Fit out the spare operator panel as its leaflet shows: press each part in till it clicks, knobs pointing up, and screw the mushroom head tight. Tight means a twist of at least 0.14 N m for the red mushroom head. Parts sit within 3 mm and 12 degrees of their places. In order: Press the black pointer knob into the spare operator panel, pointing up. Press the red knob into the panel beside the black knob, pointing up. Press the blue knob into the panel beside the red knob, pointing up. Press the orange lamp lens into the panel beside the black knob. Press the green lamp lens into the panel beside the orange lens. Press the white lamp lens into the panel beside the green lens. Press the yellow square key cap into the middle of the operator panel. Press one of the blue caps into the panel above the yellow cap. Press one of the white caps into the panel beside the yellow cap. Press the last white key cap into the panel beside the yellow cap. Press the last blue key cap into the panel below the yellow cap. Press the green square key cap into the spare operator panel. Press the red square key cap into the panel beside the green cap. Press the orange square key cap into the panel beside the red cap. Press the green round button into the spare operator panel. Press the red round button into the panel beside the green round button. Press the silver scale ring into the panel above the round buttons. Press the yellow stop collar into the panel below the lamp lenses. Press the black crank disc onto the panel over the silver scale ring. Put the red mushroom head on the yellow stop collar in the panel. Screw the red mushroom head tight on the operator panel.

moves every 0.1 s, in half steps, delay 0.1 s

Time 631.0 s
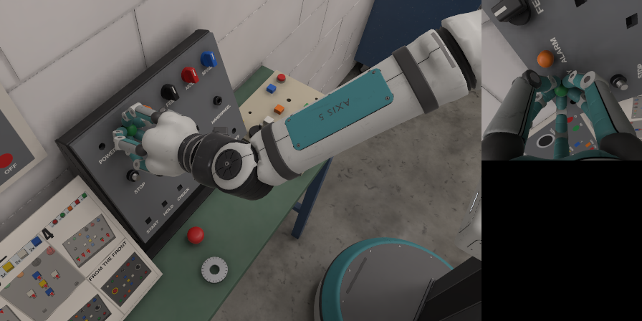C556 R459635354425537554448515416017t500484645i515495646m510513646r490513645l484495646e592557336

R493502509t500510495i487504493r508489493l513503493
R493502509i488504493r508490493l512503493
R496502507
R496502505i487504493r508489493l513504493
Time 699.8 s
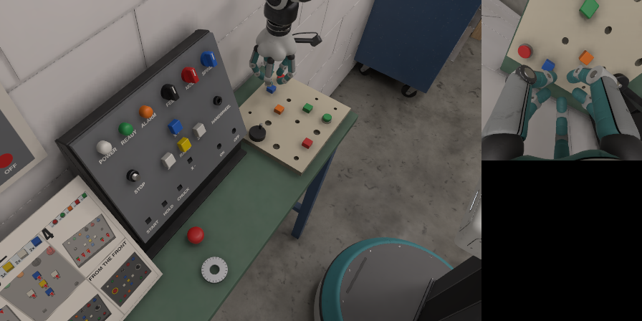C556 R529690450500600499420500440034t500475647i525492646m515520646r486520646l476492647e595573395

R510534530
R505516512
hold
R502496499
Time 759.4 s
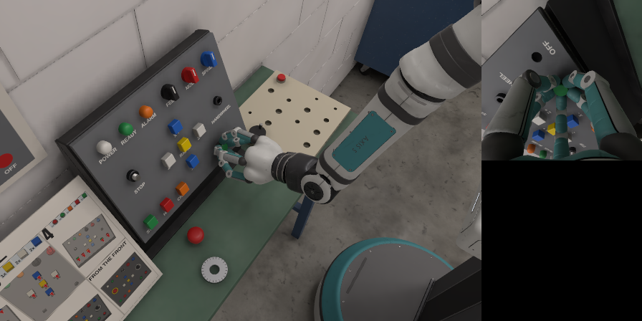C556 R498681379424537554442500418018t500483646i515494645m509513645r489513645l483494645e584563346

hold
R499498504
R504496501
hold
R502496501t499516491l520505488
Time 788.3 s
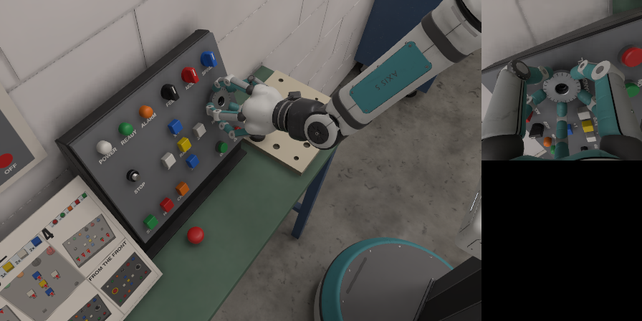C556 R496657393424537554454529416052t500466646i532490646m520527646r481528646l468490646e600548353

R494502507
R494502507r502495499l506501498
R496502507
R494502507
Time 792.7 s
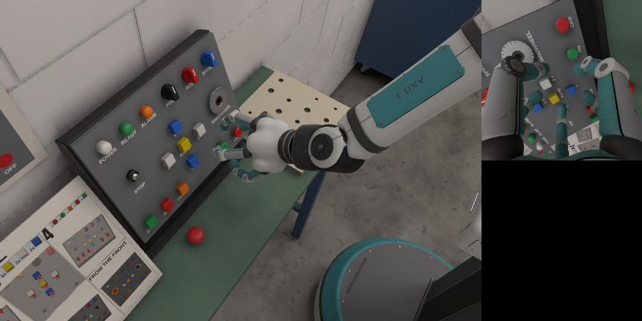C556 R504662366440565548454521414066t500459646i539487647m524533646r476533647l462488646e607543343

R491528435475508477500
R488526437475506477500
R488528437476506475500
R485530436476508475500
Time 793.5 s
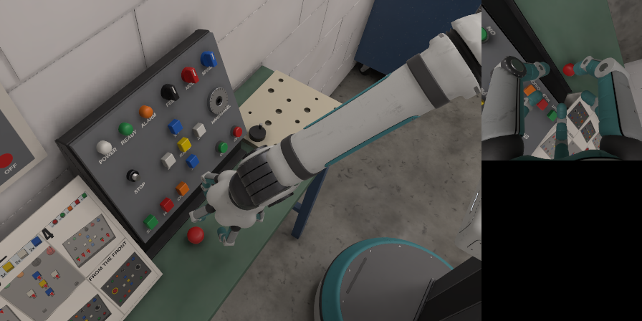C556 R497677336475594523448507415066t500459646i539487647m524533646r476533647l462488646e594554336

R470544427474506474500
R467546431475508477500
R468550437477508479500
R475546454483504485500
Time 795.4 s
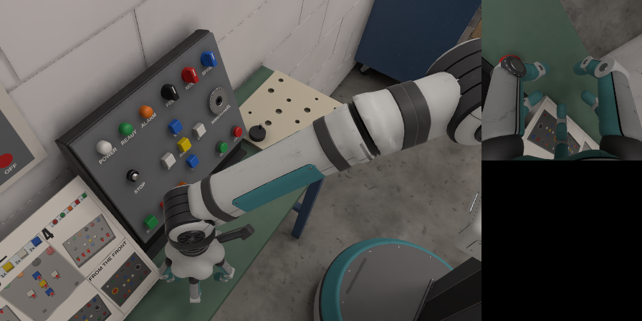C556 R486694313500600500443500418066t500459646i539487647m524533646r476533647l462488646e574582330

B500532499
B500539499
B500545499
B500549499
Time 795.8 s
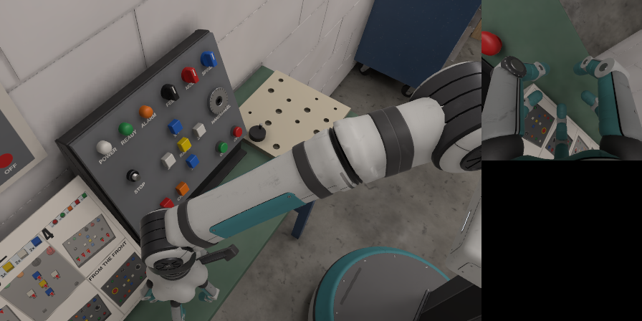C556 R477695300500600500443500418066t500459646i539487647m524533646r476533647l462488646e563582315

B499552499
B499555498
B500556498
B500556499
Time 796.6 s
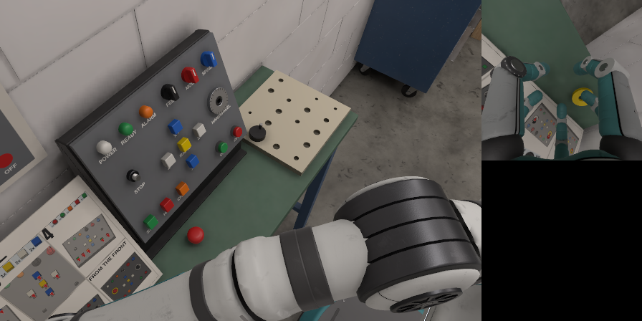C556 R451695266500600500442500418066t500459646i539487647m524533646r476533647l462488646e540582282

B500537499
B500531499
B500523500
B500515500
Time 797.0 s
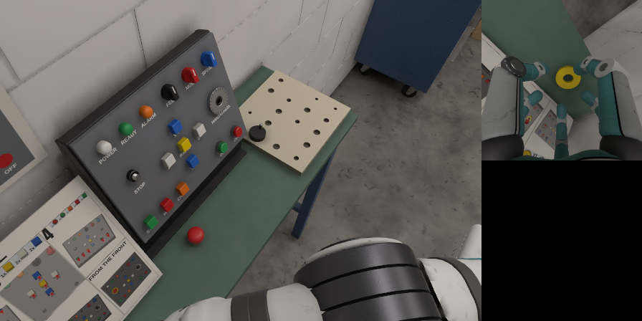C556 R442695252500600500442500418066t500459646i539487647m524533646r476533647l462488646e530582269

B500507500
hold
hold
R502516499
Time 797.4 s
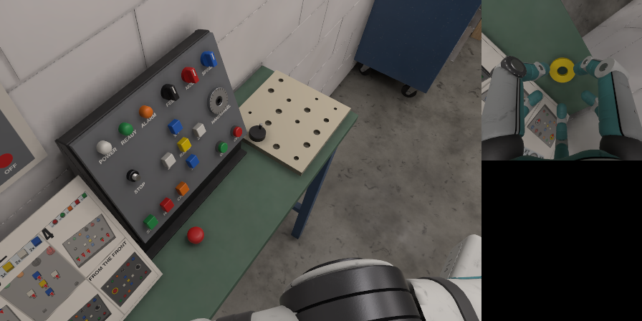C556 R440694249500600500442500418066t500459646i539487647m524533646r476533647l462488646e528582265

R503530497
R503522497
hold
hold
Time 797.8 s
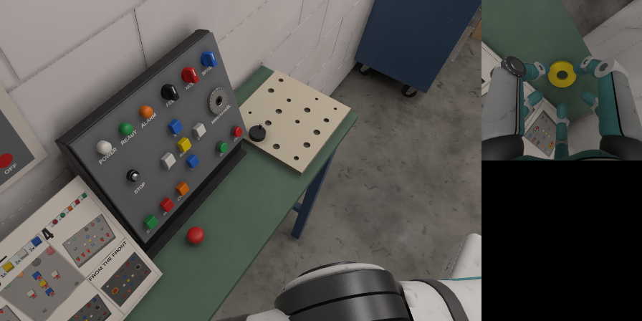C556 R440699249500600500442500418066t500459646i539487647m524533646r476533647l462488646e527584265

R504498501
hold
hold
hold
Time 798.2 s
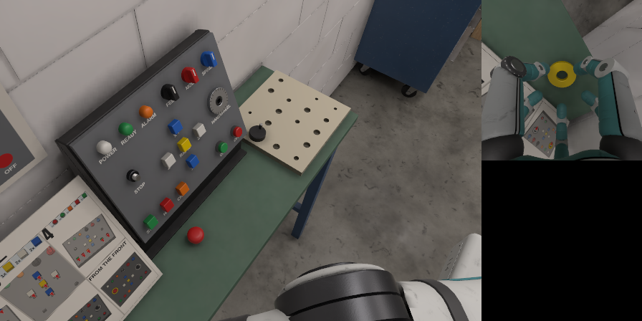C556 R440699249500600500442500418066t500459646i539487647m524533646r476533647l462488646e527584265

hold
R502498499
hold
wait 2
R504514501
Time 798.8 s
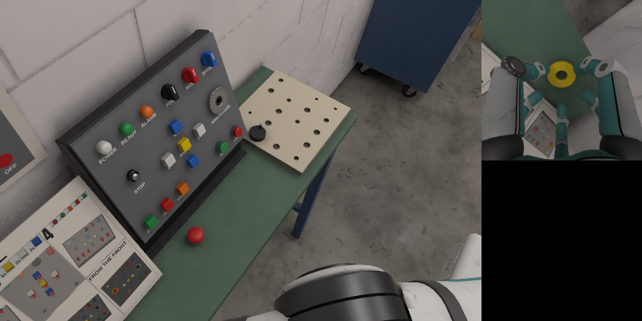C556 R440699249500600500442500418066t500459646i539487647m524533646r476533647l462488646e527585265

R502532501
R502540501
R502538501
R504530501
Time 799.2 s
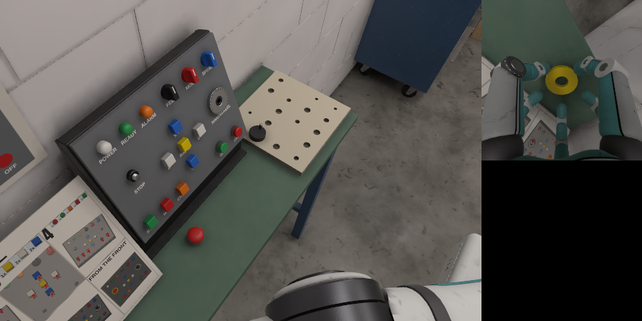C556 R439707249500600500442500418066t500459646i539487647m524533646r476533647l462488646e525590264

R504520501
R502508501
hold
hold
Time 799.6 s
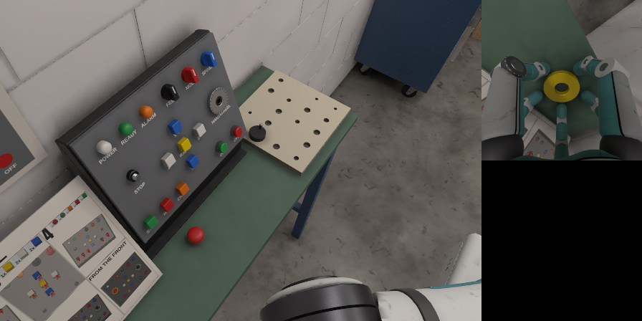C556 R439710249500600500442500418066t500459646i539487647m524533646r476533646l462488646e524592264

Rt500503500i497502500m499498500r502498500l502501500
Rt500506500i493503500m497495500r504495500l506502500
Rt500509500i490504500m495493500r506492500l509503500
Rt500511500i489504500m493491500r507491500l511503500
Rt500502499i497501499m499498499r501498499l502500499
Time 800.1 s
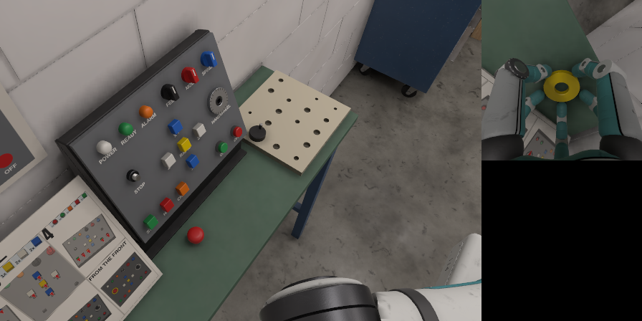C556 R439710249500600500442500418055t500465646i534489647m521529646r479529646l466489646e524592264

Rt500503498i494502497m497496497r504495497l505502497
R504504501i493502497m496495497r504494497l506502497
R504504501i494502498
Rt500504499m497496499r504495498
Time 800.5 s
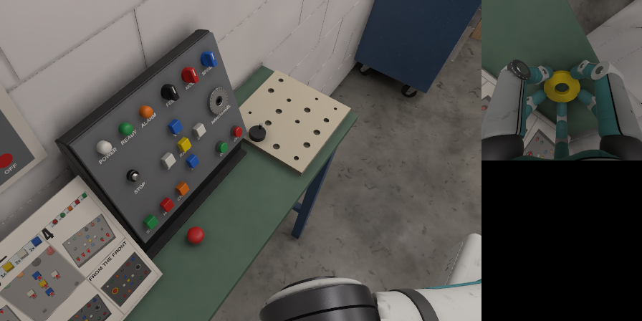C556 R439710249500600500442500418052t500466646i532490646m520527646r480527646l468490646e524592264

hold
R504504501l505502498
R504506501
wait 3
R506504502
hold
hold
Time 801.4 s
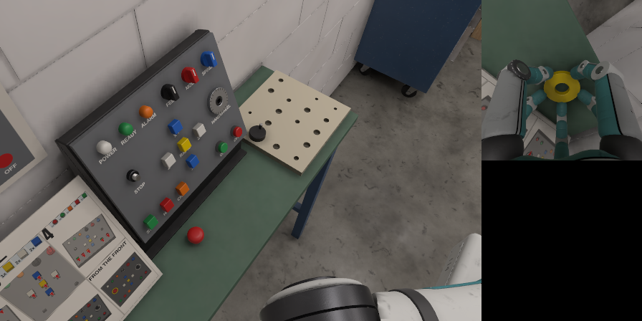C556 R439710249500600500442500418051t500467646i532490646m520528646r480527646l468490646e524592264

R504478501499500502500
R510456503501500504500
R522430510508500510500
R538418521512500516500
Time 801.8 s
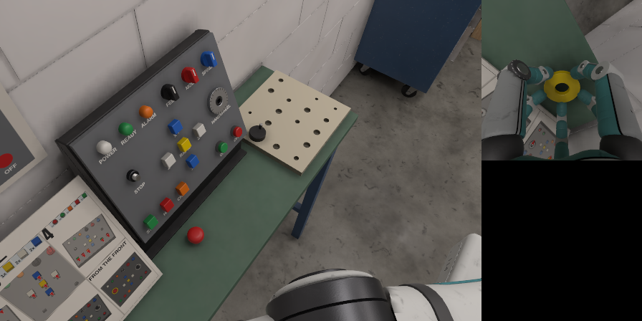C556 R440705249498600501442499418051t500467646i532490646m520528646r480527646l468490646e525588265

R549412534513500520500
R556414545515500521500
R556418553518500524500
R557424557520500524500
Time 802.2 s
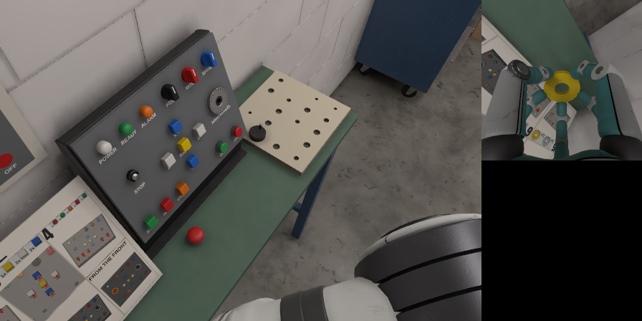C556 R451684259479597513442499418051t500467646i532490646m520528646r480527646l468490646e543559267

R555430563522502527500
R554432569522502527500
R548438574522500527500
R544444574522500527500i494501498m497495498
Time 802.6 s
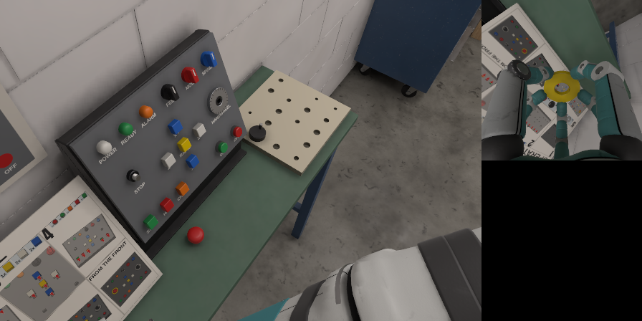C556 R461671272463589526442499418051t500467646i532490646m520528646r480527646l468490646e556547270

R539450575520502526500
R534454578520502526500
R529458581520500526500
R527462582520500526500
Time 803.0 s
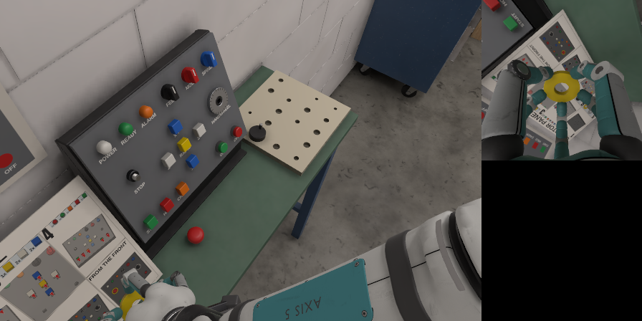C556 R469659292444574539442499418051t500466646i532489646m520527646r480527646l468490646e572537276

R522464587518500526500
R518468594520500526500
R511474603520502526500
R502480604518500526500
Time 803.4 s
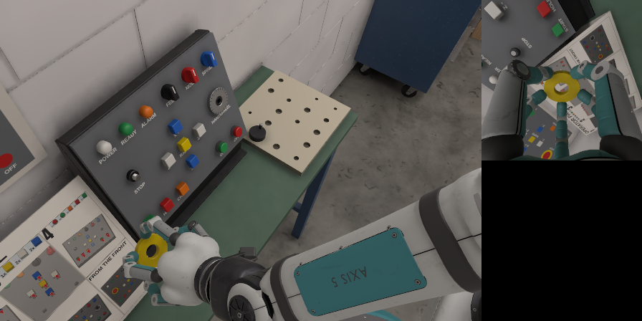C556 R472652313432556548442499418051t500466646i532489646m520527646r481527646l468490646e576536281

R494486604516500523500
R483496597516500519500
R477504583512500516500
R475508560508500510500
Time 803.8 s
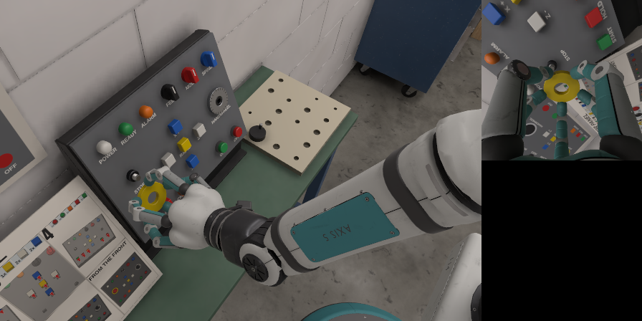C556 R469650332425542552443500418051t500466646i532489646m520527646r481527646l468490646e571538287

R479508538r502495499
R489502518501502502500
hold
hold
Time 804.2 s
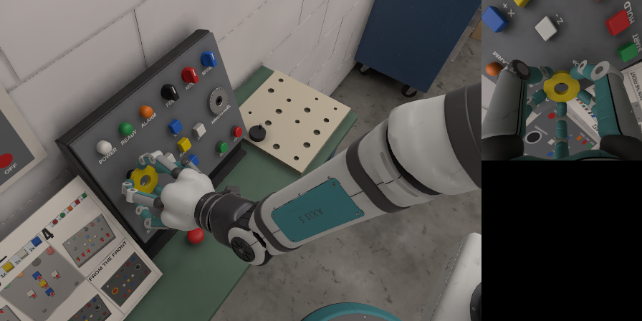C556 R465652339424538553442499418051t500466646i532489646m520527646r480527646l468490646e565542291

hold
R495502505
R487506511
R486508513
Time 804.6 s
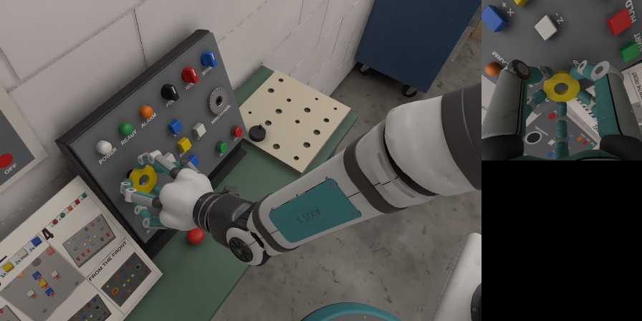C556 R464652339424538554442499419051t500466646i532489646m520527646r480527646l468490646e564542291

R489506511502500501500
R491504510
R492504508
R492502508
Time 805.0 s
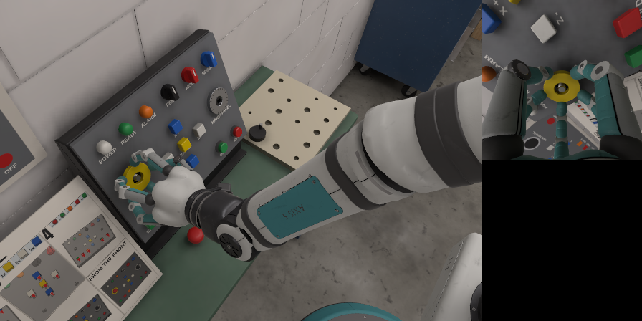C556 R460654342424537554442500419051t500466646i532489646m520527646r480527646l468490646e560544293

R493502509
R493504509
R492504508
R494502507
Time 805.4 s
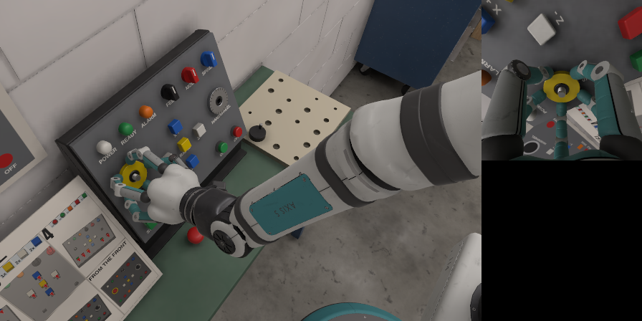C556 R458655343424537554442500418051t500466646i532489646m520527646r480527646l468490646e558546294

R494502507
R494502507
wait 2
R499500504t500504498i494501498m498496499r503495498l505501499
R504496499
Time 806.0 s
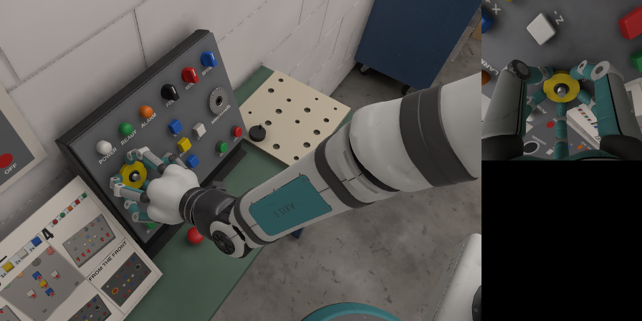C556 R458655343424537554442500419051t500466646i532489646m520527646r480527646l468490646e558546294

R506496500
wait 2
R504498501t500502499i497500499m499498499r501498499l503500499
Rt500499500i499500500m500499500r500499500l499500500
R502498501i501500500m500501500r499500500
Rt500499500m501501500r500501500l499500500
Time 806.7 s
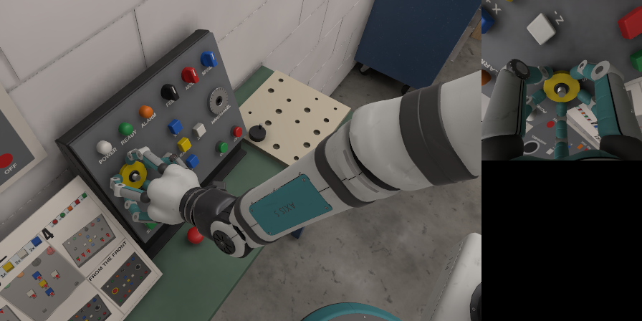C556 R458655343424537554442500418053t500465646i532489646m520527646r480527646l467490646e558546294

Rt500499500i501500500r499501500
Rt500499500i501499500m501501500r499501500l499499500
Rt500497500i503499500m502502500r498502500l497499500
Rt500498500
R509494496t500502500i499500500m499499500r501499500l501500500
R525488486498502499500
R543480479494506498500t500501500i499501500m499499500r501500500l501500500
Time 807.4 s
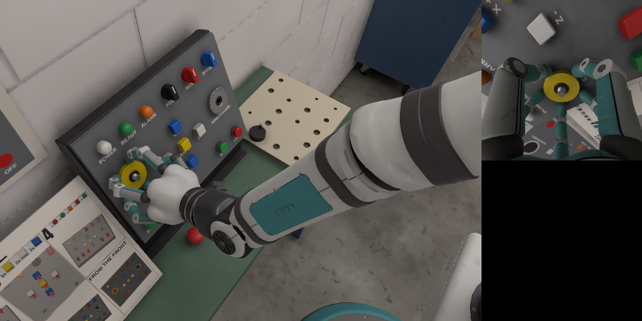C556 R459655343424537554442500419058t500463646i535488646m522530646r478529646l464489646e559545294

R564476480489514495500m500501500r500501500
R579476491484522491500i501500500
R583484508480528490500r499501500
R580494526480530490500t500499500l499500500
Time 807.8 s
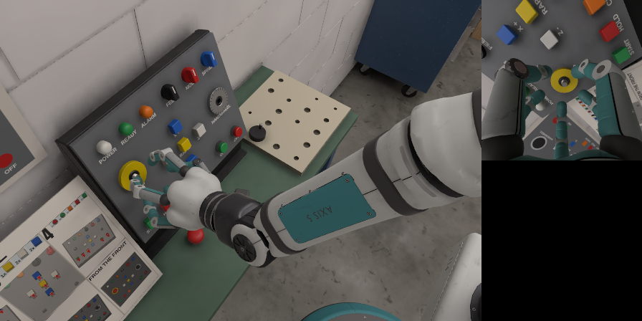C556 R471651339431544558434496425056t500464646i534489646m521529646r479529646l466489646e570539289

R574500539480530490500
R567502543478530490500
R562506546477530492500
R559508548477530494500
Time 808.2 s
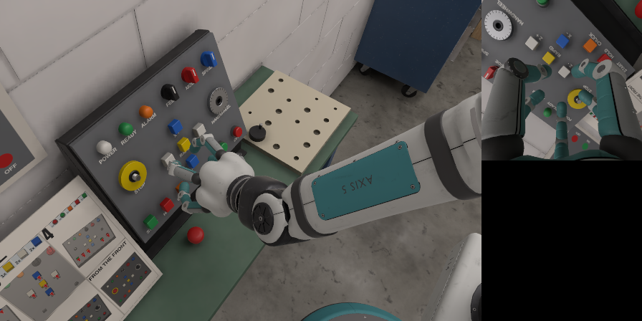C556 R488651346448558563419491442057t500463646i535489646m521530646r478530646l465489646e580534288

R555508550477532494500
R550508551478532496500
R548512553478530496500
R548512553476530496500
